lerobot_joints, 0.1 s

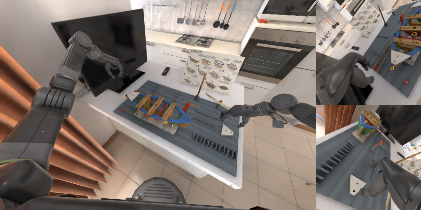R joints 65 78 -77 92 118 -57 -62, 420 -388 987, 1 1 -100, 46 89 1, 71, tips 15 4 124, 23 90 126, 6 90 125, -10 40 66, -21 39 59. L joints 77 28 -33 43 71 -89 -49, 637 287 1135, 0 0 -100, -59 81 0, 25, tips 15 -27 124, 24 -66 125, 6 -67 125, -10 -41 66, -21 -39 60. Torso joints 394. Base. Head 3 47. Camera 71 2 1486, 68 3 -73, 5 -100 0
{"right_j1.pos": 65.2, "right_j2.pos": 78.0, "right_j3.pos": -77.2, "right_j4.pos": 91.8, "right_j5.pos": 118.1, "right_j6.pos": -56.8, "right_j7.pos": -62.5, "right_grip.pos": 74, "right_thumb_x.pos": 14.9, "right_thumb_y.pos": 4.2, "right_thumb_z.pos": 124.2, "right_index_x.pos": 23.5, "right_index_y.pos": 89.9, "right_index_z.pos": 125.5, "right_middle_x.pos": 5.8, "right_middle_y.pos": 89.6, "right_middle_z.pos": 124.9, "right_ring_x.pos": -10.1, "right_ring_y.pos": 40.3, "right_ring_z.pos": 65.8, "right_little_x.pos": -21.2, "right_little_y.pos": 39.2, "right_little_z.pos": 59.5, "left_j1.pos": 77.5, "left_j2.pos": 27.6, "left_j3.pos": -32.6, "left_j4.pos": 43.1, "left_j5.pos": 71.0, "left_j6.pos": -89.2, "left_j7.pos": -48.8, "left_grip.pos": 26, "left_thumb_x.pos": 14.9, "left_thumb_y.pos": -27.0, "left_thumb_z.pos": 124.4, "left_index_x.pos": 23.6, "left_index_y.pos": -66.4, "left_index_z.pos": 125.4, "left_middle_x.pos": 6.5, "left_middle_y.pos": -66.8, "left_middle_z.pos": 125.1, "left_ring_x.pos": -10.0, "left_ring_y.pos": -40.5, "left_ring_z.pos": 65.9, "left_little_x.pos": -21.1, "left_little_y.pos": -38.6, "left_little_z.pos": 59.7, "t1.pos": 394.4, "forward.pos": 0.0, "left.pos": 0.0, "turn_left.pos": 0.0, "pan.pos": 2.8, "tilt.pos": 46.9}

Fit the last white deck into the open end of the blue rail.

{"right_j1.pos": 60.0, "right_j2.pos": 77.0, "right_j3.pos": -77.9, "right_j4.pos": 86.9, "right_j5.pos": 120.8, "right_j6.pos": -53.9, "right_j7.pos": -70.3, "right_grip.pos": 74, "right_thumb_x.pos": 15.0, "right_thumb_y.pos": 4.1, "right_thumb_z.pos": 124.2, "right_index_x.pos": 23.4, "right_index_y.pos": 89.7, "right_index_z.pos": 125.5, "right_middle_x.pos": 5.8, "right_middle_y.pos": 89.8, "right_middle_z.pos": 124.9, "right_ring_x.pos": -10.2, "right_ring_y.pos": 40.1, "right_ring_z.pos": 65.4, "right_little_x.pos": -20.9, "right_little_y.pos": 39.2, "right_little_z.pos": 59.5, "left_j1.pos": 77.5, "left_j2.pos": 27.5, "left_j3.pos": -32.7, "left_j4.pos": 42.9, "left_j5.pos": 71.0, "left_j6.pos": -89.2, "left_j7.pos": -48.9, "left_grip.pos": 26, "left_thumb_x.pos": 15.2, "left_thumb_y.pos": -27.4, "left_thumb_z.pos": 124.4, "left_index_x.pos": 23.6, "left_index_y.pos": -66.1, "left_index_z.pos": 125.4, "left_middle_x.pos": 6.5, "left_middle_y.pos": -66.8, "left_middle_z.pos": 125.1, "left_ring_x.pos": -10.0, "left_ring_y.pos": -40.6, "left_ring_z.pos": 65.9, "left_little_x.pos": -20.8, "left_little_y.pos": -38.6, "left_little_z.pos": 59.8, "t1.pos": 394.4, "forward.pos": -0.1, "left.pos": 0.0, "turn_left.pos": 0.0, "pan.pos": 2.8, "tilt.pos": 46.8}
